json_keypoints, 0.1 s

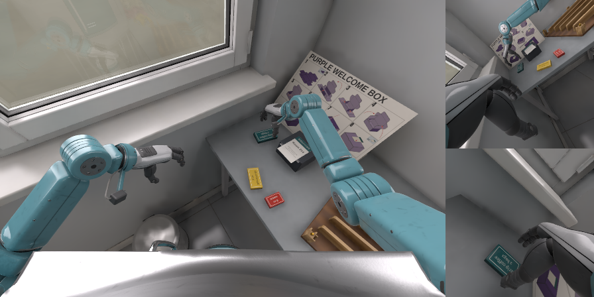R 603 -190 864, -1 1 -100, 94 34 -1, 80, tips 15 -1 125, 21 94 126, 4 94 125. L 357 163 945, 4 -5 -100, -64 76 -7, 72, tips 15 -4 124, 21 -90 125, 4 -90 125. Base. Head 0 56. Camera 115 0 1426, 56 0 -83, 0 -100 0
{"right": {"points": [604.3, -190.9, 983.7, 556.3, -207.4, 864.0, 649.9, -173.2, 863.3], "thumb": [14.7, -0.5, 124.7], "index": [21.1, 94.1, 125.6], "middle": [3.8, 94.1, 125.2]}, "left": {"points": [352.1, 168.7, 1064.4, 328.0, 197.5, 941.6, 386.9, 127.7, 947.8], "thumb": [15.3, -3.6, 124.2], "index": [21.2, -90.1, 125.2], "middle": [4.0, -90.2, 125.4]}, "base": [0.0, 0.0, 0.000], "head": [0.000, 0.980]}

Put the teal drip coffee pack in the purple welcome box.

{"right": {"points": [613.3, -194.9, 975.0, 566.1, -210.6, 855.0, 660.5, -179.3, 855.0], "thumb": [14.8, -0.5, 124.7], "index": [21.3, 93.8, 125.7], "middle": [3.8, 94.3, 125.2]}, "left": {"points": [352.0, 168.6, 1064.4, 328.0, 197.2, 941.6, 386.7, 127.5, 947.8], "thumb": [15.3, -3.5, 124.3], "index": [21.2, -90.6, 125.5], "middle": [4.7, -90.9, 125.1]}}
